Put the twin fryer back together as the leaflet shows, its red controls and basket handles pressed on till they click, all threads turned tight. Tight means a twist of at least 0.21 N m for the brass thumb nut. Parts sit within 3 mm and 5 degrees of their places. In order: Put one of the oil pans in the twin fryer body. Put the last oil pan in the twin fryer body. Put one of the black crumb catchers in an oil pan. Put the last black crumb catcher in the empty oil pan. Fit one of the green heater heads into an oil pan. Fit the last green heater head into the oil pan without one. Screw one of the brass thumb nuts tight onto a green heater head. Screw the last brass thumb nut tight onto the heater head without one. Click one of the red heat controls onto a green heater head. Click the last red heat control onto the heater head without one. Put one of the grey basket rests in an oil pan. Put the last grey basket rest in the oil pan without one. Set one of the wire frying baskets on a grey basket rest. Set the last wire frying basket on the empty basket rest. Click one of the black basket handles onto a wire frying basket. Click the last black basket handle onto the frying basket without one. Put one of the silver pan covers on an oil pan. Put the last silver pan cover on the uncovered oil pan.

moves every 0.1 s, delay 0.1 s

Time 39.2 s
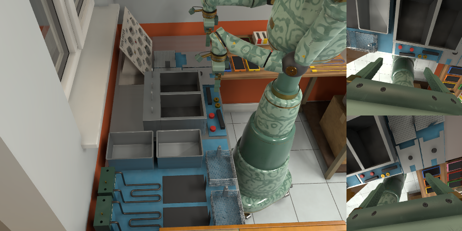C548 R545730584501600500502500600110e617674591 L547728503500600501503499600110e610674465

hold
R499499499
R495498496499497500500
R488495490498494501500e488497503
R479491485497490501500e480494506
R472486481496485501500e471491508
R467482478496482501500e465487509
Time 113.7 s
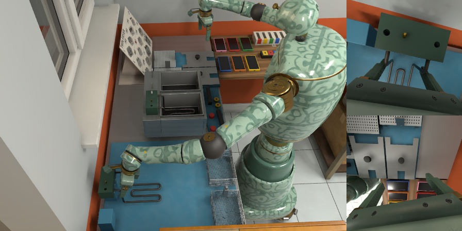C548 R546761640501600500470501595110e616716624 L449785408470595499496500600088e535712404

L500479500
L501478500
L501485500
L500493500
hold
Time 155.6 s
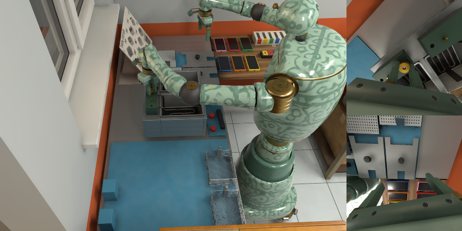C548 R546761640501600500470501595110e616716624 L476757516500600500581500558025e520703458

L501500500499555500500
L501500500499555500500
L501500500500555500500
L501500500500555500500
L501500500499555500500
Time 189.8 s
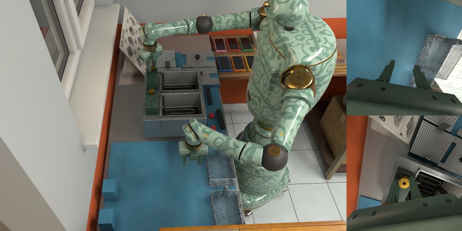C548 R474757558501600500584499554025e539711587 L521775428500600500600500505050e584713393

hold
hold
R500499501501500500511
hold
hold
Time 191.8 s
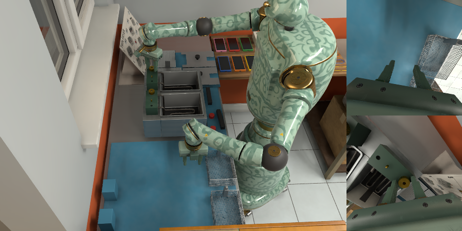C548 R474757558501600501409500542036e539713586 L521775428500600500600500505050e584713393

R501500501500446500500
R501499500500446500500
R501499500501445500500
R500499500501445500500
R500500500500445500500
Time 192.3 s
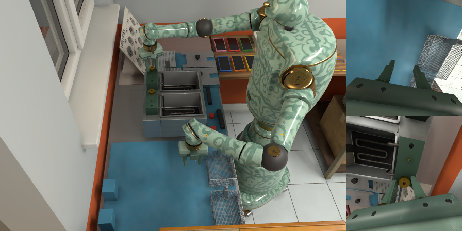C548 R474757558500600501415501447036e540714585 L521775428500600500600500505050e584713393

R500500500500445499500
R501499500500445499500
R501499500500446500500
R500500500500446500500
R500500501500445500500
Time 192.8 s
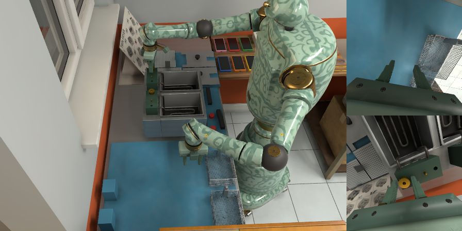C548 R474757558500600501496501400036e540715584 L521775428500600500600500505050e584713393

R500500500500457500464
R501500500500477500500
R501500501500505500500
R501500501500532500500
R501500501500549500500
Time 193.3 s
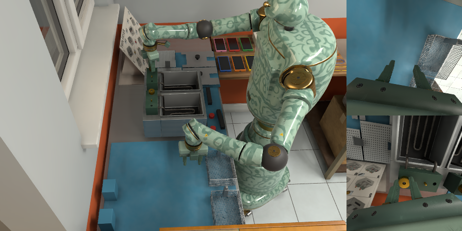C548 R474757558500600501534501406025e540716584 L521775428500600500600500505050e584713393

R501500501500555500500
R501500500500555500500
R501500500500555501500e499497503
R501500500500555501500
R501500500500555501500
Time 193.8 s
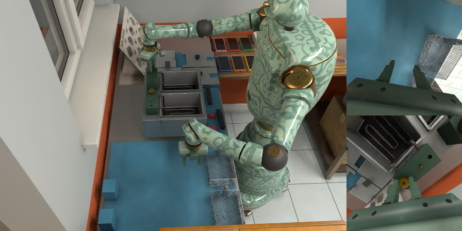C548 R474757558500600501441501419025e540715584 L521775428500600500600500505050e584713393

R501500500500555501500
R500500500500555501500
R500500500500555501500
R500500500500555501500
R500500500500555501500
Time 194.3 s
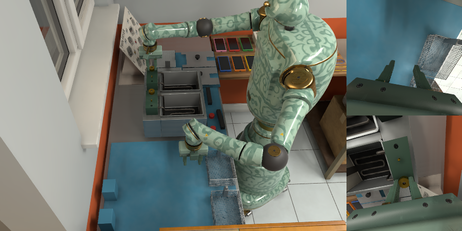C548 R474757558501600501400501504025e540714585 L521775428500600500600500505050e584713393

R500500500500554501500
R500500500500554501500
R500500500500555501500
R500500500501555501500
R500500500501555501500e499495504
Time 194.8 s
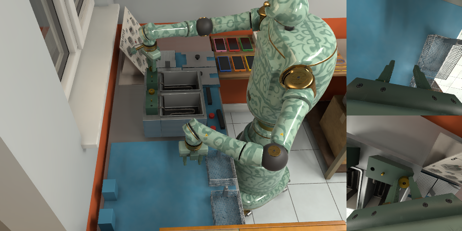C548 R474757558501600501448500585025e539713585 L521775428500600500600500505050e584713393

R500500500501555501500
R500499501501555501500
R500499501501555501500
R500499501501555501500
R500499501501555501500
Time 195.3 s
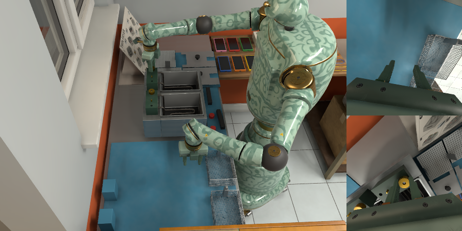C548 R474757558501600501541499591025e539711587 L521775428500600500600500505050e584713393

R500499501501555501500
R500499501501544501500
R500499501501523501500
hold
hold
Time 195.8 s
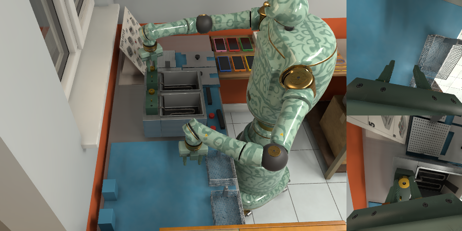C548 R474757558501600501590499544025e539710588 L521775428500600500600500505050e585713393

R500499501500500500511
hold
hold
hold
R501500500500496501500
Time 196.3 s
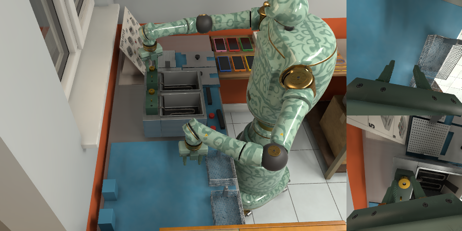C548 R474757558501600501590499543036e539710588 L521775428500600500600500505050e584713393

R501500500500478500500
R500500500500458500500
R500499499500447500500
R501499500500445500500
R501499500501446499500
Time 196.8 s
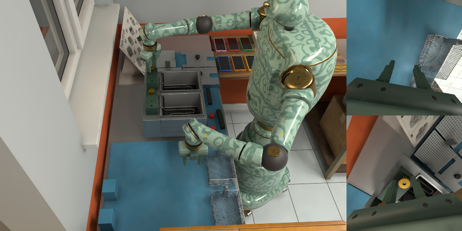C548 R474757558500600501550499586036e539711588 L521775428500600500600500505050e584713393

R501500500501446499500
R500500499500445500500
R500500501500445500500
R501499501500445499500
R501499500500445499500
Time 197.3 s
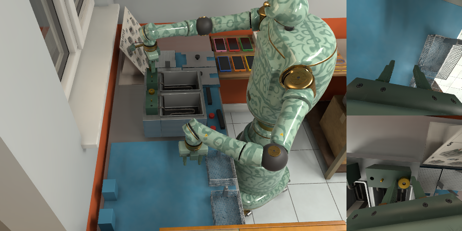C548 R474757558500600501456499590036e539713587 L521775428500600500600500505050e584713393

R500500500500445500500
R500500500500445500500
R501500500500445500500
R501499500500446500500
R500499500501446500500
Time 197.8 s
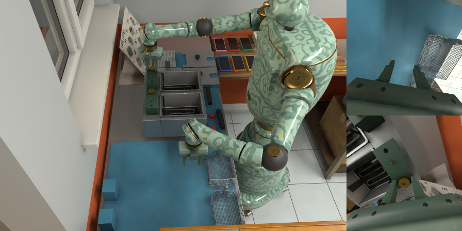C548 R474757558500600501401500513036e540714586 L521775428500600500600500505050e584713393

R500499500501445500500
R501500500500445499500
R501499500500445499500
R500499500500445500500
R500499500500449500500
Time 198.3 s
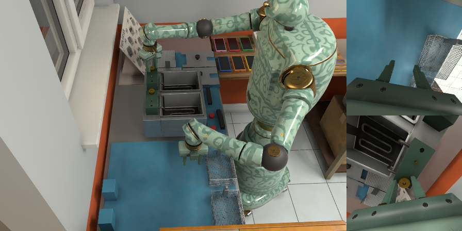C548 R474757558501600501434501425036e540715585 L521775428500600500600500505050e584713393

R501500501500467500500
R501500501500487500500
hold
R500499500500500500464
R500500500
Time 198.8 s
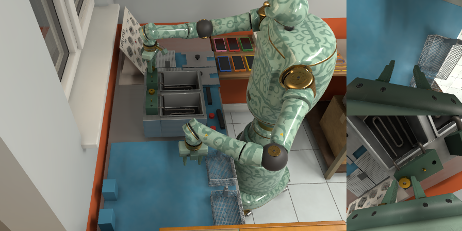C548 R474757558500600501468501405036e540715585 L521775428500600500600500505050e584713393

hold
hold
hold
hold
hold
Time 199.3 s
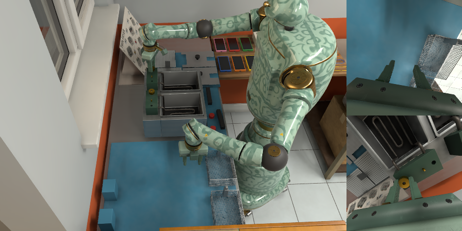C548 R474757558500600501468501405025e540715584 L521775428500600500600500505050e584713393

hold
R501500500500504500500
R501500500500522500500
R501500500500542500500
R501500500500553501500
R501500500500555501500
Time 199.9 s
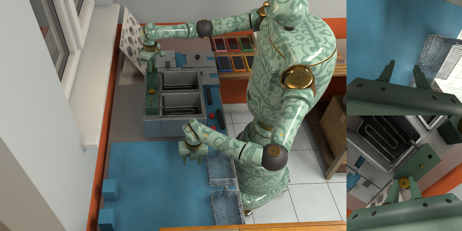C548 R474757558501600501441501419025e540715584 L521775428500600500600500505050e584713393

R501500500500555501500e498496504
R501500500500554501500
R500499500500555501500
R500499500500555501500
R500499500500555501500
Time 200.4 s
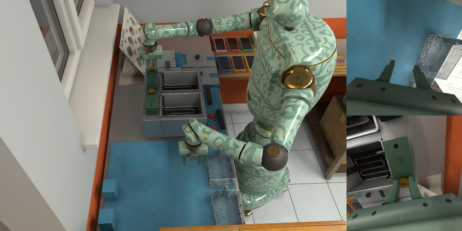C548 R474758558501600501400501504025e539713586 L521775428500600500600500505050e584713393

R500499500500555501500
R500499500500555501500
R500499500501555501500
R500499500501555501500
R500499500501555501500
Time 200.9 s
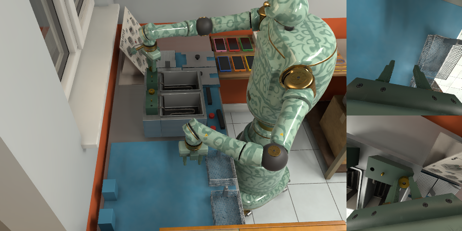C548 R474758558501600501448500585025e539713586 L521775428500600500600500505050e584713393

R499499500501555501500
R499499501501555501500
R499499501501555501500
R499499501501555501500
R500499501501554501500
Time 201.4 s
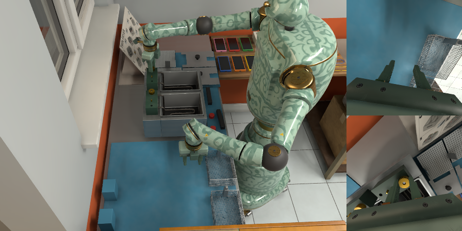C548 R474758558501600500542499591025e539712587 L521775428500600500600500505050e585713393

R500499501502551501500
R500499501501533501500
R500499501501513501500
hold
hold
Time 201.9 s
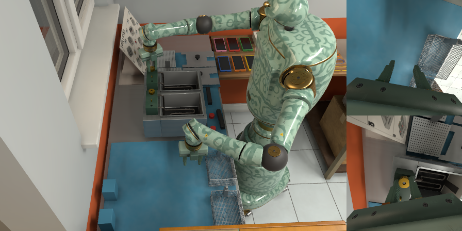C548 R474758558501600501590499544025e539711588 L521775428500600500600500505050e584713393

R500499501501500500511
hold
hold
R500499500500500501500
R500499500500496501500
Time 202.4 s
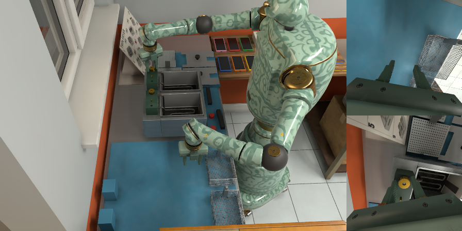C548 R474758558501600501590499543036e539711587 L521775428500600500600500505050e584713393

R501500500500478500500
R501500500500458499500
R501500500500448499500
R501500500500446500500
R501500500500445500500
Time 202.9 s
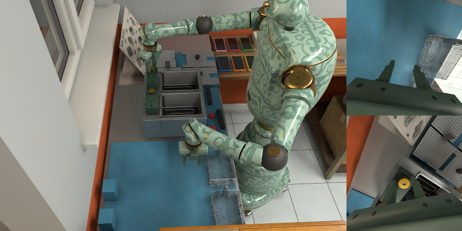C548 R474757558501600501559499581036e539712587 L521775428500600500600500505050e584713393

R500499500500445499500
R500499500500445499500
R500499500500445500500
R501500501500445500500
R501499500500445500500
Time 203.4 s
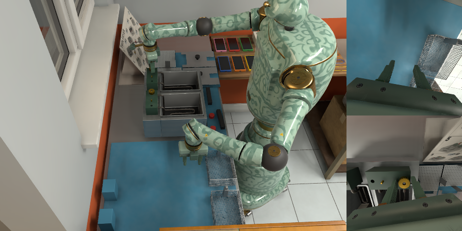C548 R474757558501600501466499594036e539713586 L521775428500600500600500505050e584713393

R501500500501446500500
R500500500501445500500
R500499500500445499500
R500499500500445499500
R501499500500446500500
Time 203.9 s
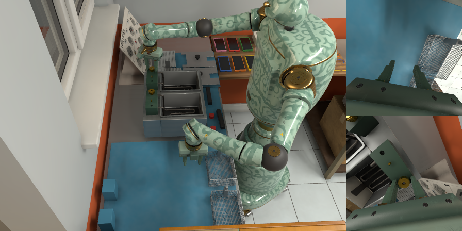C548 R474758558501600501403500523036e540714585 L521775428500600500600500505050e584713393

R501500500500445500500
R500499501500445500500
R500500500500445500500
R501500500500445500500
R501500500500449499500
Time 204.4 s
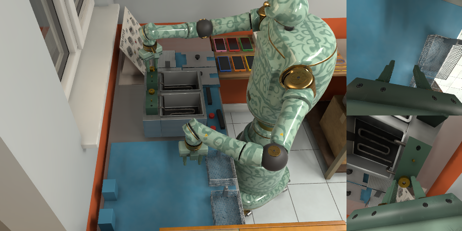C548 R474757558500600501426501432036e540715585 L521775428500600500600500505050e584713393

R500499500500468500500
R500499500500487500500
hold
R501499500500500500482
R501500500
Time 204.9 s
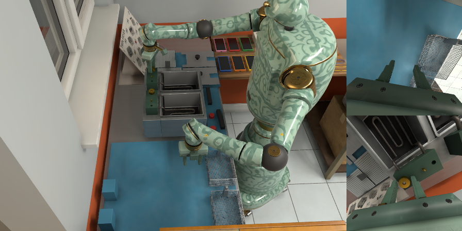C548 R474758558501600501467501406036e540715584 L521775428500600500600500505050e584713393

hold
hold
R501500500500504500500
R501500500500522500490
R501500500500541501500e499498503
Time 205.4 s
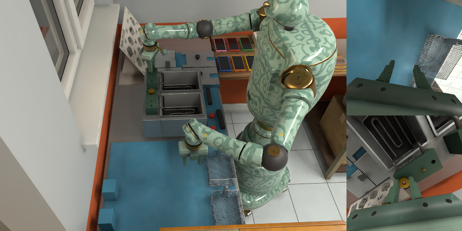C548 R474757558501600501465501406025e540715584 L521775428500600500600500505050e584713393

R501500500500552501500
R501500500500554501500
R500500500500555500500
R500500500500555501500
R500500500500554501500
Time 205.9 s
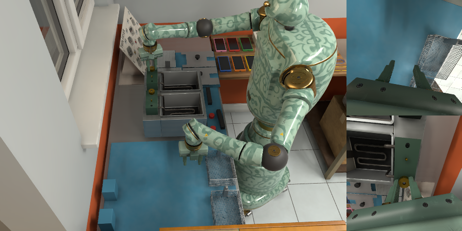C548 R474757558501600501403501475025e540714585 L521775428500600500600500505050e584713393

R500500500500554501500
R500500500500555501500
R500500500500555501500
R500500500500554501500
R500500500501554501500
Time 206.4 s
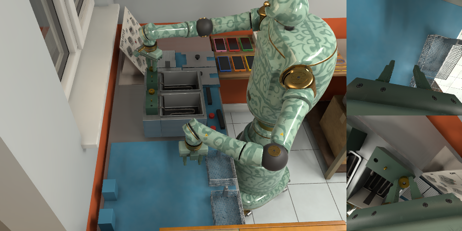C548 R474758558501600501425500566025e540714585 L521775428500600500600500505050e584713393

R500500500501555501500e500496505
R500500500501555501500
R500500501501555501500
R500500501501554501500
R500500501501554501500
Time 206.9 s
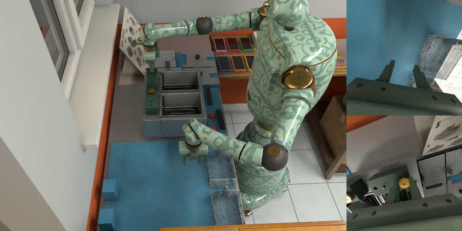C548 R474758558501600501513499599025e539712587 L521775428500600500600500505050e584713393

R500500501501551501500
R500500501501533501500
R500500501501514501500
hold
hold
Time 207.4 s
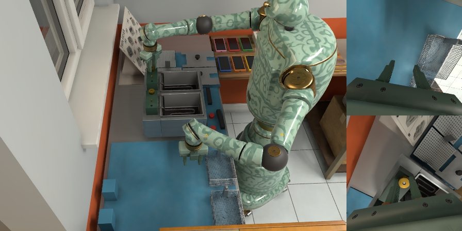C548 R474758558500600501564499577025e539711587 L521775428500600500600500505050e585713393

R500500501500501500513
hold
hold
R500499499500501500500
R501497499
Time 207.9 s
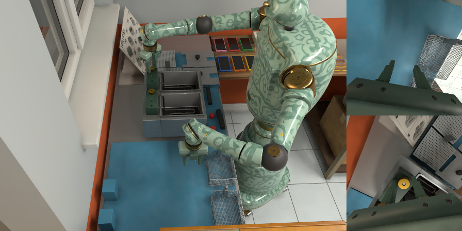C548 R474758558500600501565499576038e539711588 L521775428500600500600500505050e584713393

R501491500
R501484500
R503480498500499500500
R508481495501497500503
R518490491501495501500
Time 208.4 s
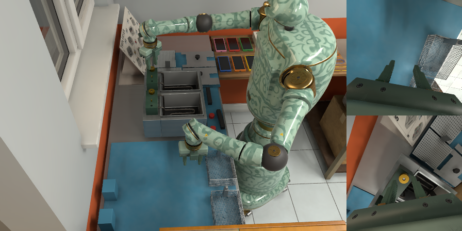C548 R475751557500600501564499576038e539709588 L521775428500600500600500505050e584713393

R527500486501492501500
R538508480501490501500
R546510476500488501500
R551512474500486501500
R551512473501486500500
